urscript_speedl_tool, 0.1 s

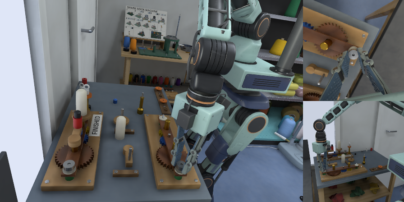R 135 370 400, 0 100 0, 70 0 -72, 23. Base. Camera 447, 7 46 89, 99 -15 0

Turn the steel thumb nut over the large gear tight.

speedl(in_tool([-0.003, 0.002, 0.000, -0.01, 0.01, 2.04]), a=5)
rq_move(231)
set_base([0.000, 0.000, 0.00])
